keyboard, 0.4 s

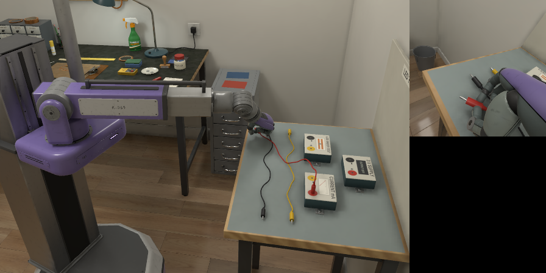R 179 784 1267, -14 95 28, 94 4 34, 0, tips 18 37 104, 19 58 104, 7 32 76, -8 29 69, -16 30 60. Base. Camera 800, -2 53 85, 100 3 0

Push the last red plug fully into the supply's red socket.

> d1 r15 s2 thumb 0 -1 1 index 0 1 1 middle 0 0 -3 ring 0 0 -2 little 0 0 -1
